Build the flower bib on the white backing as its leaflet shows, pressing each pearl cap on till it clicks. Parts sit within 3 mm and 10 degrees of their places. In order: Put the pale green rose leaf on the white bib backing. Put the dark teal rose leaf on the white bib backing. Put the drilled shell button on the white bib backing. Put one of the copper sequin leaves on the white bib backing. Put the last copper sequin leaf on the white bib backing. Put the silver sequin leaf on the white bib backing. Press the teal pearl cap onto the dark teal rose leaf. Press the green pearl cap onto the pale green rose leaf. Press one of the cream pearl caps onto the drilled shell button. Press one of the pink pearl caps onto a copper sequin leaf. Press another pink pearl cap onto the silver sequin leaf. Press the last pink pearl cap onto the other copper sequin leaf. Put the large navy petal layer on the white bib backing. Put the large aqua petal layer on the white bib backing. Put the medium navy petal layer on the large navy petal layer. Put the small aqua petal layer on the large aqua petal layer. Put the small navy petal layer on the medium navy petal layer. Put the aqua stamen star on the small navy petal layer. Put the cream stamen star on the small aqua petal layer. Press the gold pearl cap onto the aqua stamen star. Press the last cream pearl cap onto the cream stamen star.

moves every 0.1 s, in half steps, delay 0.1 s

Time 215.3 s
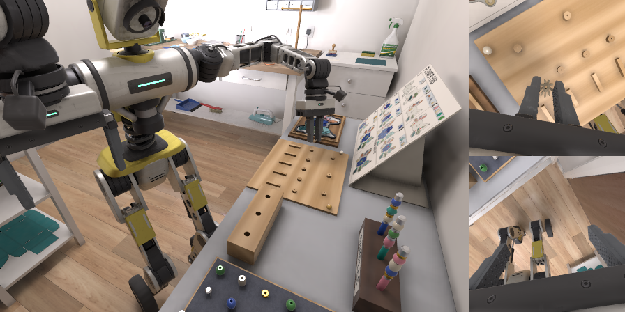C534 R441559318500600500426500433110e369502326 L565600420503595470406493467019e534546502

L553502589522496503500
L555502589520494503500
L552502586520494503500
L547504579518496502497
L540508565514498501500
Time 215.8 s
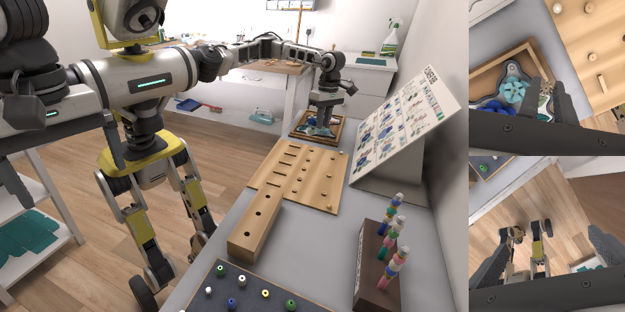C534 R441559318500600500426500433110e369502326 L579601444501599489407497462019e531544504

L533514551510498500500
L519520531
L509522514
L503514503
L500504500
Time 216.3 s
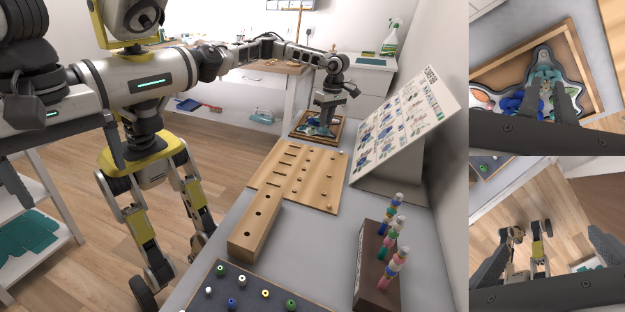C534 R441559318500600500426500433110e369502326 L585605454500600495408498461019e531544504

hold
hold
L502502499
L503502497
L500504498
L500504500
